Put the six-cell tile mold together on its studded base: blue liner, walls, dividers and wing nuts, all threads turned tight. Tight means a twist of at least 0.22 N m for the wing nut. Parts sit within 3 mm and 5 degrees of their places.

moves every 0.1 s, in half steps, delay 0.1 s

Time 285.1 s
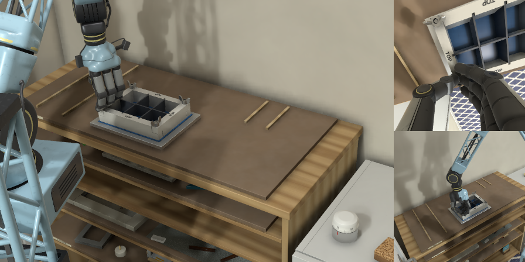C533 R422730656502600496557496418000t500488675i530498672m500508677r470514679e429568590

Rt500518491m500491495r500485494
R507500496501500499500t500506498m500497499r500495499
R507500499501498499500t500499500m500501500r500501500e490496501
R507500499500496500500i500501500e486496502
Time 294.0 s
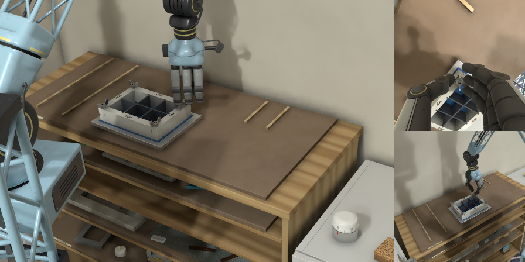C533 R482729653500600496498496400019t500478676i530515677m500520678r470521678e444573588

R500476500
Ri500502500
R500498500i500501500
hold
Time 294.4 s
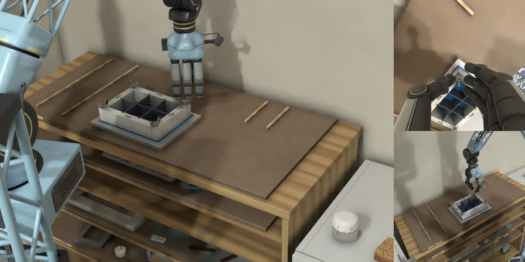C533 R482724653500600496500496400019t500478676i530519678m500520678r470521678e442571587

hold
R493484504500494500500
R485460510501482501500
R474454515501462501500
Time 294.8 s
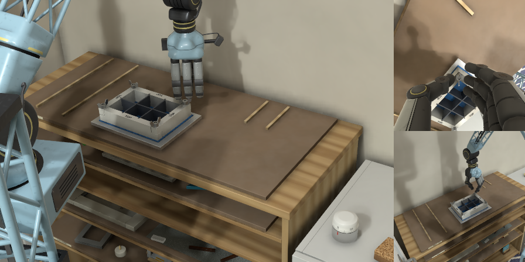C533 R482723653500600496501496400019t500478676i530520678m500520678r470521678e442571586

R468474518501444501500e504488483
R465494523501432501500e512498489
R463500525503428503500e513504494
R459500526503428503500e510504496
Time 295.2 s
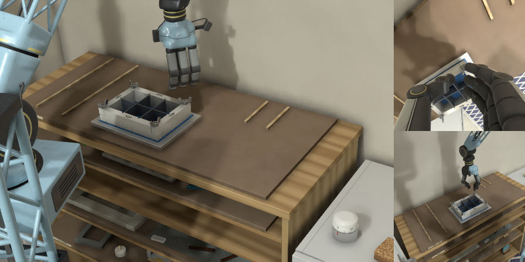C533 R475717658500600497537497407019t500478676i530520678m500520678r470521678e442568583

R456500526501430501500e511504498
R457500527503430500500e513506499
R457500527503430500500
R457500524501430501500
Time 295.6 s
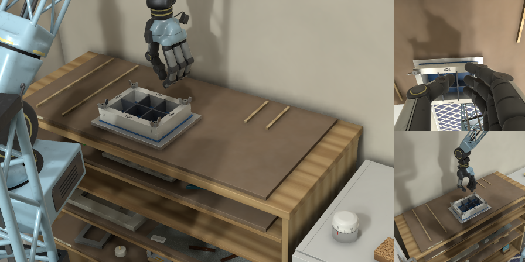C533 R467717663501600498579499438019t500478676i530520678m500520678r470521678e444569582

R457500527501428501500
R457500527501428501500
R457500527503430500500e517512504
R457500527503430500500e520514504
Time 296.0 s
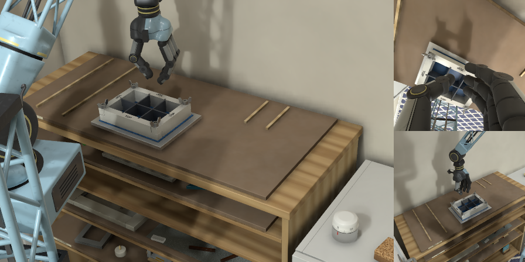C533 R458717669501600500599499487019t500478676i530520678m500520678r470521678e446571584

R459500526501430501500e517516507
R459500526500430500500e514516509
R457500527501430499500e514516509
R460500524501428499500e515518508
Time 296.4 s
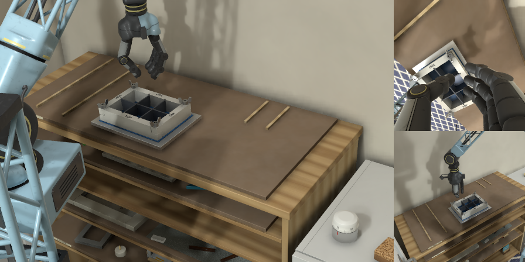C533 R449717675501600501593499538019t500478676i530520678m500520678r470521678e449574585

R465504520501428499500e518520508
R469514519501440499500
R469530519500456500500
R475532514500474500500
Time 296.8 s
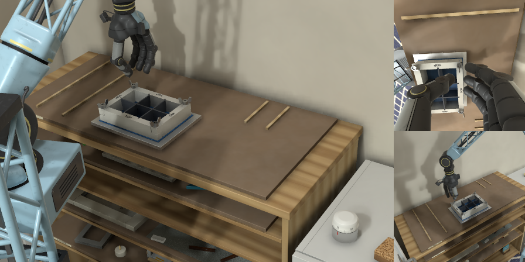C533 R441718679502600503563497578019t500478676i530520678m500520678r470521678e452578587

R488518508
hold
R501498499500500500500
hold
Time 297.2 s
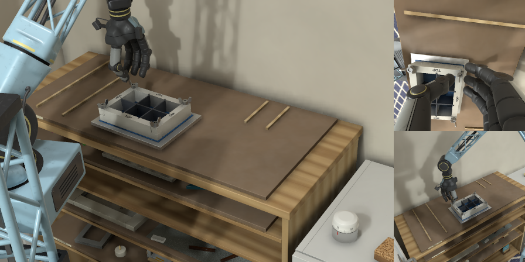C533 R438723681502600503554497584019t500478676i530520678m500520678r470521678e452581591

hold
R498504504500506500500
R495514512500516500500
R493522514500518500500
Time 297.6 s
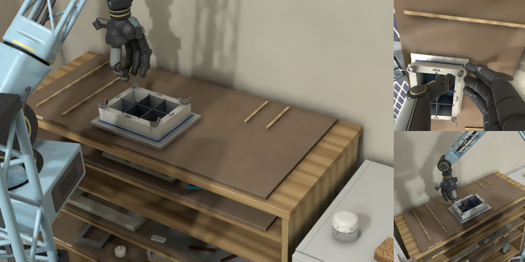C533 R438723682502600502555497584019t500478676i530520678m500520678r470521678e452581591

R495524507
R499522501
R500522500r500499500
R500518500503502500500t500504500i500497500m500497500r500495500
